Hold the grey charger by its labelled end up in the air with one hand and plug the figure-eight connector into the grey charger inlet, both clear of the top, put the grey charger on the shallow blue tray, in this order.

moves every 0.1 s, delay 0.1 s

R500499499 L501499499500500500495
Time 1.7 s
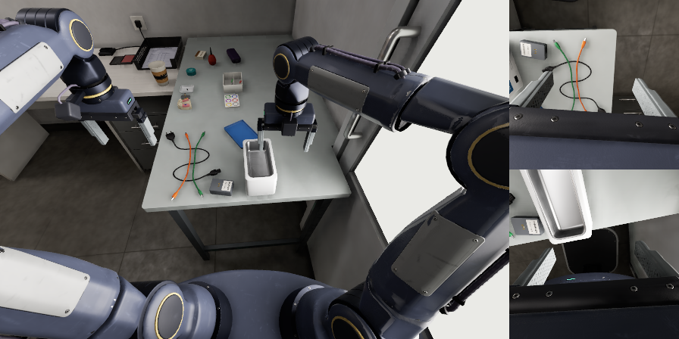C552 R517605344500600500600500498110e562538280 L420592337500600500400500502110e419536259

R496501499500497500500 L502502500499496500500
R488504499500491500495 L505506501497491500490
R481507499500486500500 L507510503495486500500
R477509499500483500497 L508511504494483499484
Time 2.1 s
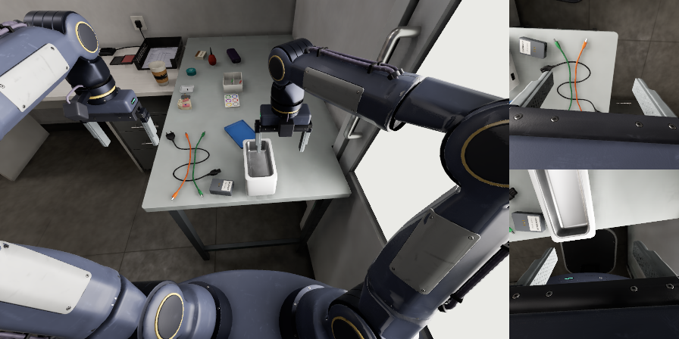C552 R512607344501600499600500509105e560539283 L422595338500600496400500491100e419536262

R476509498501482500500 L509512504493482499500
R475509498501482500500 L509512503493482498494
R475509498500482501500 L510513503494482498500
R475510499500482501495 L510512504494482498495
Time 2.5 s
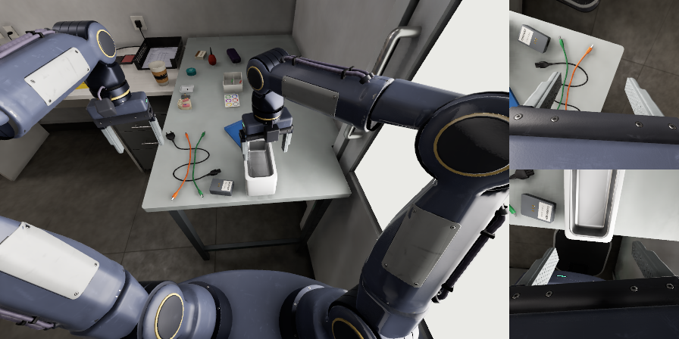C552 R503611344501600500595499531102e556540286 L425599339504599488405500469088e420537267

R475510499500481500500 L510512505494482498500
R476509499500481500497 L510512505494481497494
R475509498500481500500 L510513504495481496500
R475509498501482500500 L511512504495482496494
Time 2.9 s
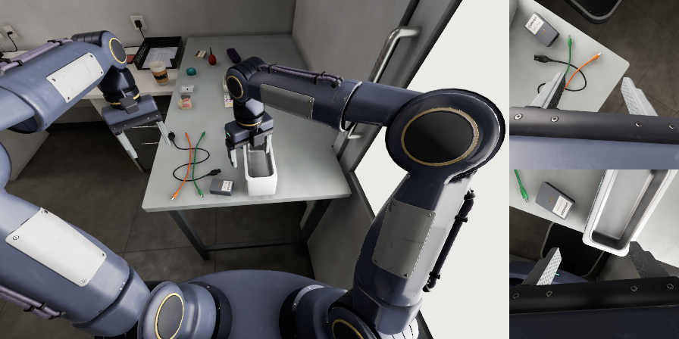C552 R492615344500600500582500558094e550543293 L429605342513597481418500442077e421539275

R475509498501482500500 L511512504495482495500
R476509499500482501495 L511512505495482495494
R478511499500482501500 L511511505496482495500
R479514499500482500497 L511512506496481495495
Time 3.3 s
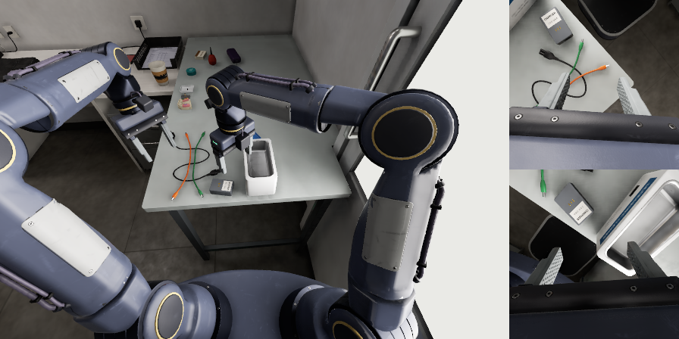C552 R481620343500600500564500577089e544547297 L434611344525595479436500423065e421540279

R483518498500482500500 L511511506497482495500
R487523499500482500497 L511512506497482494494
R492528499500481501500 L511512506497482494500
R496532499500482501500 L511512507497482494495
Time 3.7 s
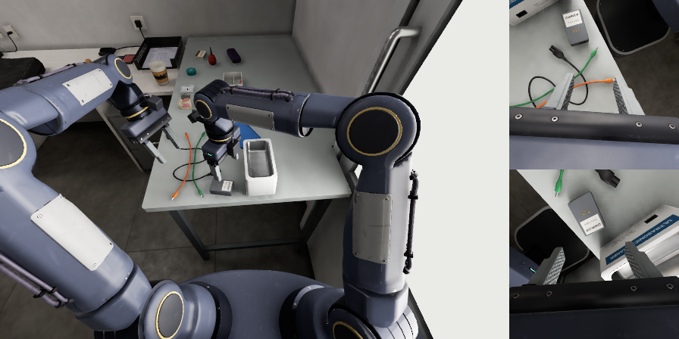C552 R476627343500600500545500589083e540550301 L437615347536591482455500411054e420541281

R500534499501483500500 L511511507498482494500
R501534499501484500497 L510510506499482494497
R501529499500486501500 L509508505499485495500
R501524499500488501500 L508507505500488496500
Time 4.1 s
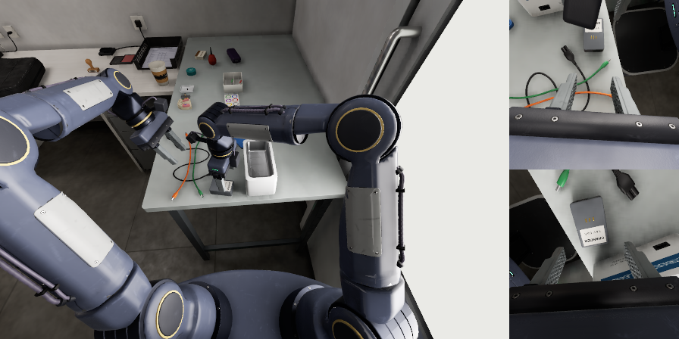C552 R475643343500600500519500598080e539555307 L442620350548587491482500402046e420542282

R501514500500492500500 L505505503500492497500
R500506499
L501499499
hold
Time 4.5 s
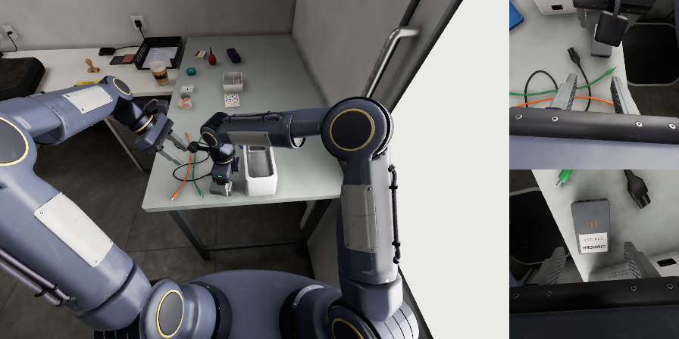C552 R475647343500600500512500599080e538557309 L443622351551586494489500401046e419542282

hold
hold
hold
R502498498 L502498498
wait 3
